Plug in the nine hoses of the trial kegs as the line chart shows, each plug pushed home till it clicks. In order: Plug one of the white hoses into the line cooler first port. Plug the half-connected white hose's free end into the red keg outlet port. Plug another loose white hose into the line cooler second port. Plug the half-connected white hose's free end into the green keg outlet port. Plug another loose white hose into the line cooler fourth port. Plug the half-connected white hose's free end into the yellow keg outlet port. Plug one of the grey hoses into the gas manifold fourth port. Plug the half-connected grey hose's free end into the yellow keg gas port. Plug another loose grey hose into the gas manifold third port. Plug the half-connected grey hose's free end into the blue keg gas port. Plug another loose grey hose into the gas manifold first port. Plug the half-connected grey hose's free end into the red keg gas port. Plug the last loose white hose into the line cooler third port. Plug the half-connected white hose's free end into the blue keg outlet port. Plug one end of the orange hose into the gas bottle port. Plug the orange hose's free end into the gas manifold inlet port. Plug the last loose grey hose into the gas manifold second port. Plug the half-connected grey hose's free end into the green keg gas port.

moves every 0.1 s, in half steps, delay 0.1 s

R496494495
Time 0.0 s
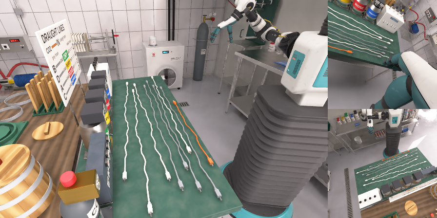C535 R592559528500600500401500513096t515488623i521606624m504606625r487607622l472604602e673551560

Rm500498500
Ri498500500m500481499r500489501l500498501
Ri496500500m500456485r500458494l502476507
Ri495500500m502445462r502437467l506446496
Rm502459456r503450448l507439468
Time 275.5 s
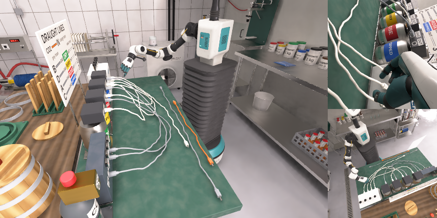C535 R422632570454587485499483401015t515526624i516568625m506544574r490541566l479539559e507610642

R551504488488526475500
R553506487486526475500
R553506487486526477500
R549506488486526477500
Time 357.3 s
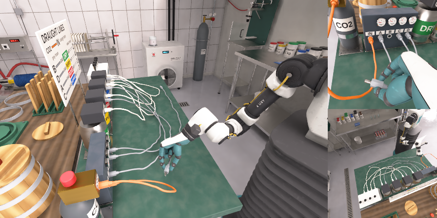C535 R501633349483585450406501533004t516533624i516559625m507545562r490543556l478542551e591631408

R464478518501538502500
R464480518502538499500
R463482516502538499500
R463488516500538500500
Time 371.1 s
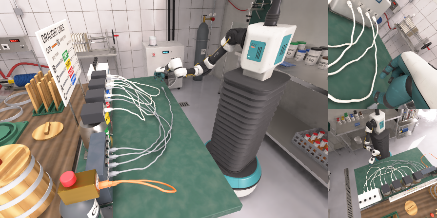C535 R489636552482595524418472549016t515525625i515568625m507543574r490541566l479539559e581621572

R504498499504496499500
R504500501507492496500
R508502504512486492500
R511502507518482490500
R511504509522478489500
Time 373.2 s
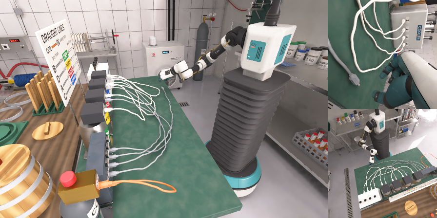C535 R498642562481572567404500473016t515525625i515568625m507543574r490541566l479539559e589612590

hold
hold
hold
R502508499t501504499i500499500
R500522500t501512497i501490498m500500498r500500499l500500499
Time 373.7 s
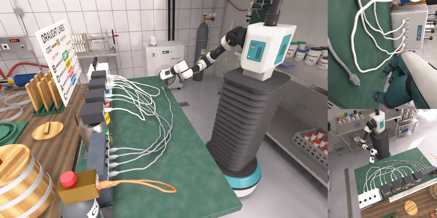C535 R498642562481572567404500473016t515525625i515568625m507543574r490541566l479539559e589612590

R500538500t500504499i500497500m499500500r500499500l501500500
R498548501t501511497i501490497m500500498r500500498l500500499
R499550498t500500501i500499500m500500501r500500501l500500501
R499546498500500500500t500494501i499504501
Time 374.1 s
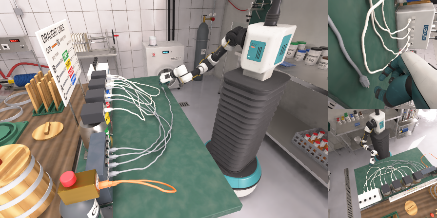C535 R498651562481572567404500473001t516536622i516560623m506543573r490540565l479539559e593617586

R499536498t499492502
R500528500i499504501
R502516499
R501510497
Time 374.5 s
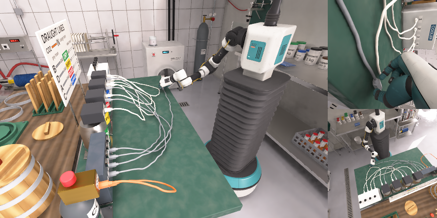C535 R497659562481572567404500473011t515528624i515565625m507543574r490540566l479539560e596621581

hold
hold
hold
Rt500505500i500496500
hold
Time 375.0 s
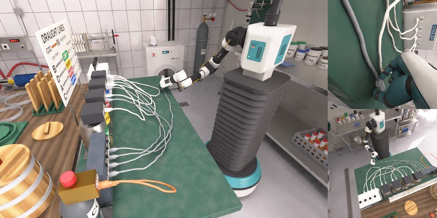C535 R497660562481572567404500473011t515528624i515565625m507543574r490540566l479539560e596622581

Rt500505500i500496500
Rt500499500
Rt501511496i502488496m500500499r500500499l500500499
Rt503524490i504476490m500500497r500500497l501500497
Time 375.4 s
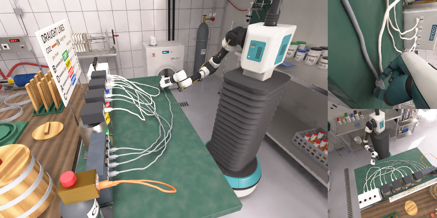C535 R497660562481572567404500473007t515531624i515562626m507543574r490540566l479539560e596622581

Rt504534484i506469484
Rt504532485m500500497r500500497
Rm500500497r500500497l500500498
R502492499m500500497l500500498
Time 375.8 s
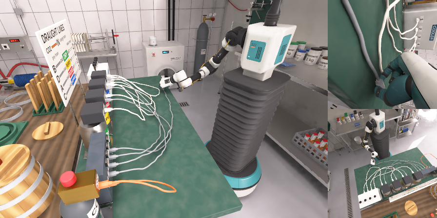C535 R497660562481572567404500473003t515534623i516561625m507543570r490540563l479539557e596622581

R502484499t504531486i506469484m500500497r500500497l500500498
R501468496m500500497r500500497l501501498
R500452487500496500500
R497442472500490500500m500500497r500501497l500501498
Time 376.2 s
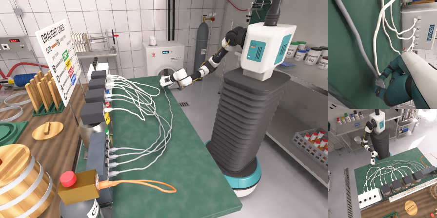C535 R497656562481572567404500473003t515534623i516561625m507544567r491540559l479540554e595621582

R496440455500486500500
R496442434502478499500
R494448416502472499500m500501498r499501499l500501499
R493454406500468500500
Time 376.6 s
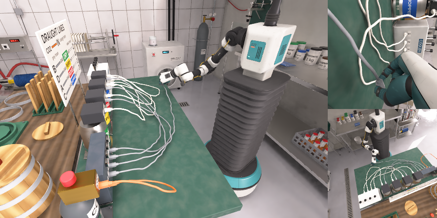C535 R496644551473572564408500460003t515534623i516561625m507544564r491541557l479541552e592621581

R490456404500466500500
R493464418500470500500r500502499l500500499
R496474442500480500500
R498484467498488501500
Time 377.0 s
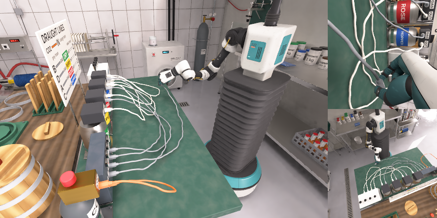C535 R494636533460572557419501442004t515534623i516561625m507545563r490543556l478542551e591628566

hold
hold
R502496499
hold
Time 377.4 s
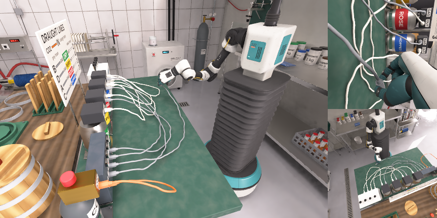C535 R494635531457572555421500439004t515534623i516561625m507545563r490543556l478541551e591629563

hold
hold
B506502500
B516506500
B527510500
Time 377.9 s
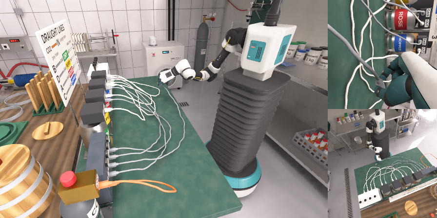C535 R493635530457572555421499439004t515534623i516561625m507545563r490543556l478541551e590629562

B536513500
B543515500
B545516500
B546517500
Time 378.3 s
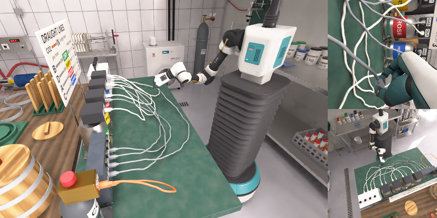C535 R483635515457572555421500439004t515534623i516561625m507545563r490543556l478541551e582629549

B544516500
B540514500
B532511500
R503496503500500500500 B523508500
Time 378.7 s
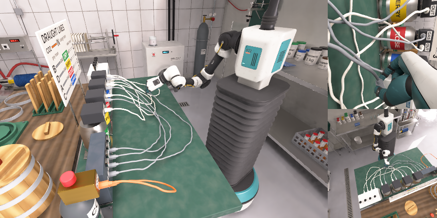C535 R472635499458572555421500439004t515534623i516561625m507545563r490543556l478541551e571629534

B512504500
hold
hold
hold
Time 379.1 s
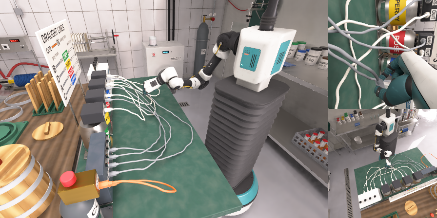C535 R470635496458572555421500439004t515534623i516561625m507545563r490543556l478541551e567629529

hold
hold
R501498496
hold
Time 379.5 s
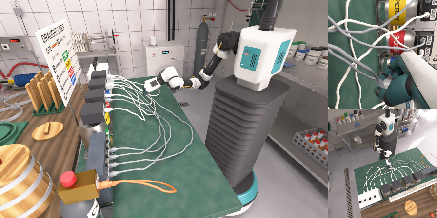C535 R470635496458572555421500439004t515534623i516561625m507545563r490543556l478541551e567629528

hold
hold
hold
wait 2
R499492485500496500500
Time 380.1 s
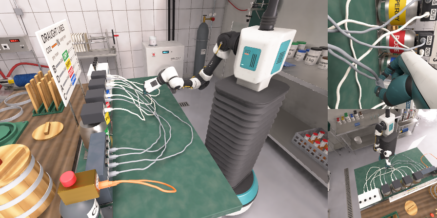C535 R470635496458572555421500439004t515534623i516561625m507545563r490543556l478541551e567629528

R498484469500490500500
R496472442500480500500
R495464420500472500500
R493456406500468500500
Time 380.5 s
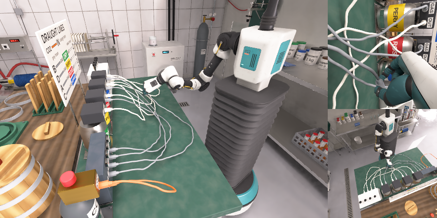C535 R469633490454572552426500433004t515534623i516561625m507545563r490543556l478541551e567631522

R493454399500464500500
R491454400500464500500
R491456402498464501500
R492456404498464501500
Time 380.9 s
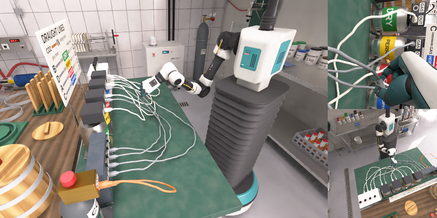C535 R467624469443572539444501417004t515534623i516561625m507545563r490543556l478541551e563632503

R491454402500464500500
R491454402500464500500t505531486
R491452400500464500500
R491454402498464501500
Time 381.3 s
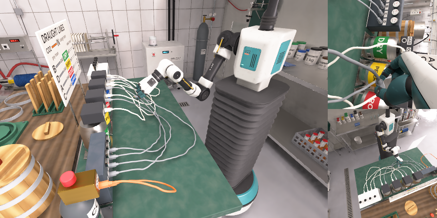C535 R465615448434572523468501405004t515534623i516561625m507545563r490543556l478541551e557628485

R492454404498464501500
R492454404500464500500
R490454404500466500500
R489458407498466501500
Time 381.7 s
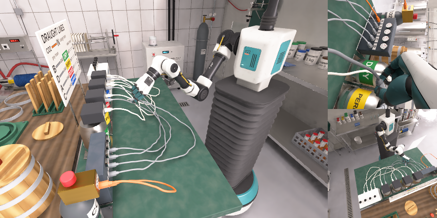C535 R462607427431572505493501400004t515534623i516560625m507545563r490543556l478541551e551619471

R488464411498468501500
R485474421498472501500
R481488435500476500500
R476506453500484500500
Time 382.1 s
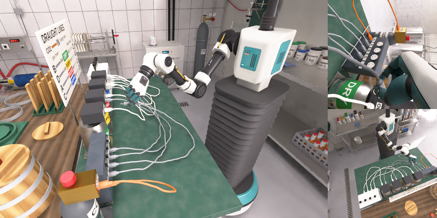C535 R459600408431572490515500401004t515534623i516561625m507545563r490543556l478541551e544608462

R475518468498490501500
R482520483498494501500
R489514491
R497506497
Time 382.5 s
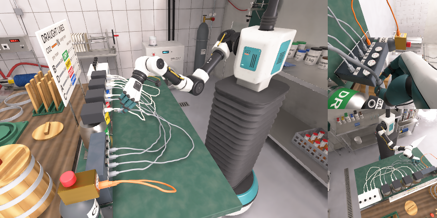C535 R454603400433572483524500403004t515534623i516561625m507545563r490543556l478541551e540603461

hold
hold
hold
hold
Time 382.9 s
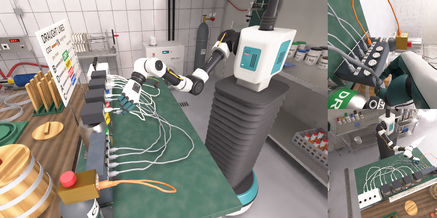C535 R453604399433572483525500403004t515534623i516560625m507545563r490543556l478541551e540603461

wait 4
R495502504
R486508509501500497500
R476518516503498495500
R471522520502498493500
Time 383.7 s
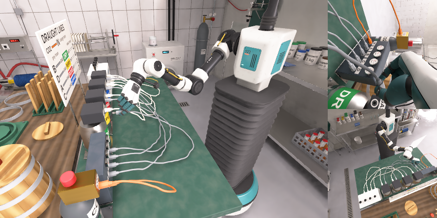C535 R452606400433572483525500403004t515534623i516561625m507545563r490543556l478541551e539603462

R469520516501498496500
R470514510499498496500
R473506502499498498500
R478498497
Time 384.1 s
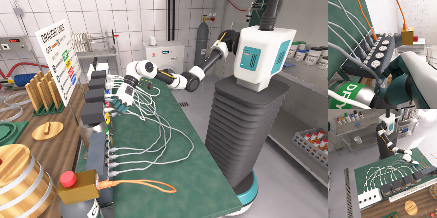C535 R445611403436575483526500403004t515534623i516561625m507545563r490543556l478541551e534599465

R484494495
R486494496501498502500
R486496496501494502500
R486496496500492500500
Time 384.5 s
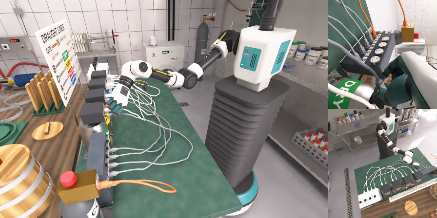C535 R440611403437575482527500404004t516534623i516560625m507545563r490543556l478541551e531595465

R482494497500492500500
R484496497500492500500
R482494497501492502500
R480496498499492503500
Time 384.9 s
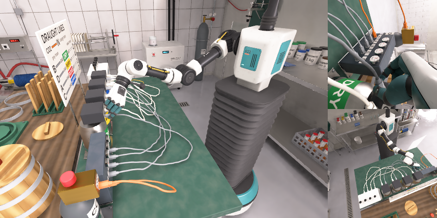C535 R438611402438576479533500406004t519534624i516560625m507545563r490543556l478541551e528589464

R482498497
hold
hold
R489498499
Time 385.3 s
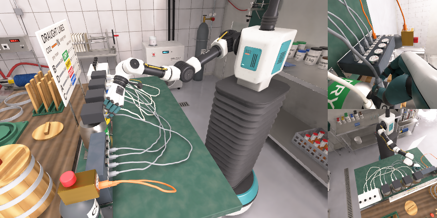C535 R437611402439576476537500407004t520534624i516560624m507545563r490543556l478541551e526585465

R491498499501502502500
R497498499501512502500
R506498500501520502500t499524490i504477490
R508498499500516500500t500509497i501492497
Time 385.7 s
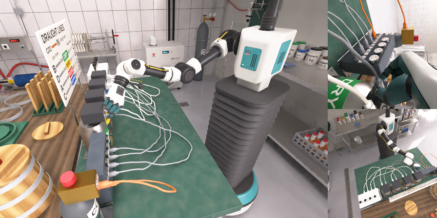C535 R437611402438575479532500405004t519534624i516560624m507545563r490543556l478541551e527587464

Rt501499500i499501500
Rt502497500i498503500
Rt502496500i499504500
hold
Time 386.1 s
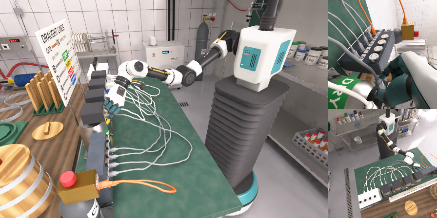C535 R437611402437576482527500404008t520531624i516563625m507545563r490543556l478541551e529590464

Rt500496500m500500501
Rt497497500m500499505r500499502l500499501
R504496501t496498500i500502500m500499506r500498506l501498505
R507490502i500502501r500498504
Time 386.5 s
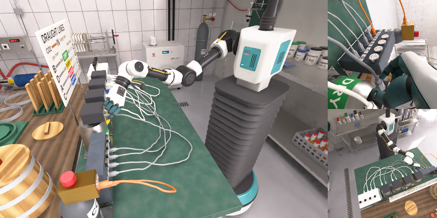C535 R437611402437576482527500404013t519527624i515565625m507544566r490543557l478541551e529591464

R511484503t497499501m500498504r500498506
R520470504m499499504r500499505l500500502
R531458505
R547450510l500500502
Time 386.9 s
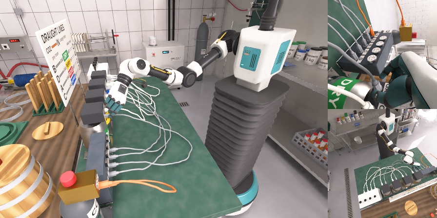C535 R440607403437575482527500404015t515526625i515568626m506542571r490540564l479539556e530592464

R559448514m500501502r500500501
R568442516r500500501l500500502
R570438515
R572434515m500501501
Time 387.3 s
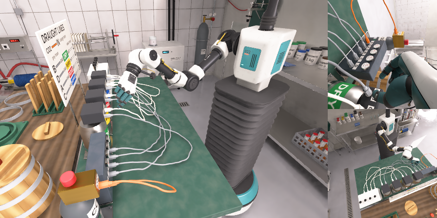C535 R452596406437575482527500404015t515526625i516568626m506543573r490540566l478539558e534598464

R572434515l501500501
R572436515
R566440515
R549454509
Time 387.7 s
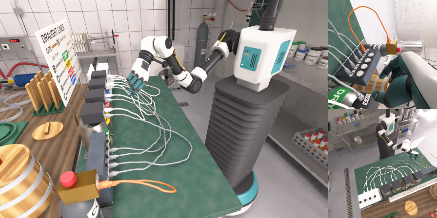C535 R466583409437575482527500404015t515526625i516568626m506544574r490540566l479539559e537601462

R531468505
R515484501
hold
hold
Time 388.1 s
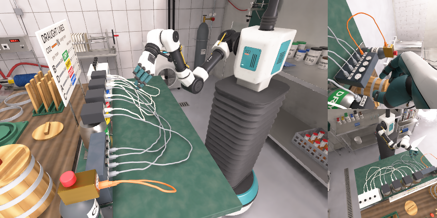C535 R471578411437575482527500404015t515526625i516568626m506544574r490540566l479539559e539600459

hold
hold
hold
hold
